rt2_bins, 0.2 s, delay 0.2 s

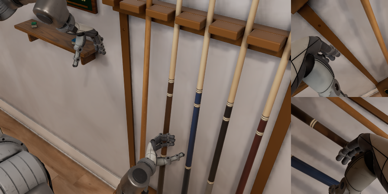R 578 -348 831, 86 -50 -13, 50 87 -4, 57, tips 13 14 134, 25 87 136, 6 88 135, -11 88 131. L 519 -4 1133, 0 0 -100, -100 0 0, 104, tips 9 10 133, 25 -112 135, 6 -113 135, -11 -113 131. Camera -60 -709 1625, 63 49 -60, 61 -79 -1

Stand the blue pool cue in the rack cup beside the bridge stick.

0 136 123 127 128 128 128 126 129 131 128 128 125 128 128 125 128 128 125 128 128 128 128 128 128 128 0 128 128 128 128 128 128 128 128 128 128 128 128
